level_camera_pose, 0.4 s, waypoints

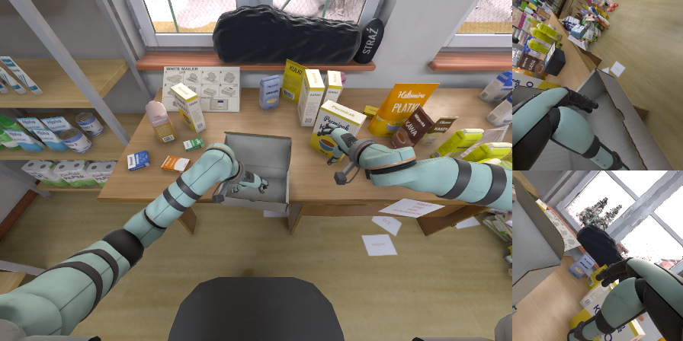R 199 397 377, -13 89 44, -22 -45 86, 75, tips 12 -5 104, 18 83 106, 3 83 105. L -24 539 319, -15 97 18, -98 -13 -12, 81, tips 12 12 102, 17 -87 105, 4 -91 105. Base. Head 0 48. Camera 1397, 0 80 60, 100 0 0
R550599344487589544478455586075t500500500i500500500m500500500 L494635330485597518402487488081t500500500i500500500m500500500 B500500500 E500500

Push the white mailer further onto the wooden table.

R555601347490594533472466590075 L496636320478595520404475514080i500497499
